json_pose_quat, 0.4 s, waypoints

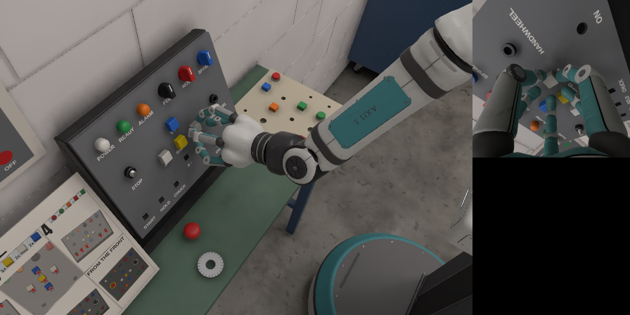R 663 287 196, 92 -1 -39, 2 100 0, 33, tips 0 -25 147, 24 -8 146, 15 20 146, -14 20 146, -24 -8 146. Base. Camera 341 665 831, 30 -47 -83, -82 -58 4
{"arm": {"position": [0.663, 0.287, 0.196], "rotation": [0.552, 0.007, 0.834, -0.003], "gripper": 0.033, "thumb": [0.000, -0.025, 0.147], "index": [0.024, -0.008, 0.146], "middle": [0.015, 0.020, 0.146], "ring": [-0.014, 0.020, 0.146], "little": [-0.024, -0.008, 0.146]}, "base": [0.000, 0.000, 0.000]}

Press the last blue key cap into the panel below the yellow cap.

{"arm": {"position": [0.597, 0.277, 0.240], "rotation": [0.452, 0.040, 0.891, -0.005], "gripper": 0.034, "index": [0.025, -0.008, 0.146], "little": [-0.025, -0.008, 0.147]}}
